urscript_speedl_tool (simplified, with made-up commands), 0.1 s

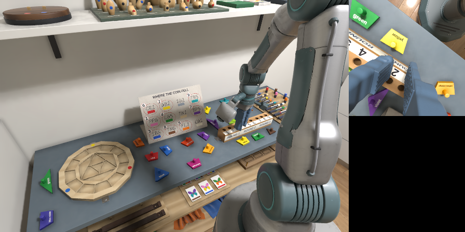R 288 547 662, 0 100 -2, -71 -1 -71, 22. Base. Camera 1467, 0 59 80, 100 -1 0

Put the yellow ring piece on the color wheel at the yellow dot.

speedl(in_tool([0.029, -0.044, 0.054, -0.10, 0.16, 0.58]), a=5)
rq_move(193)
set_base([0.000, 0.000, 0.00])
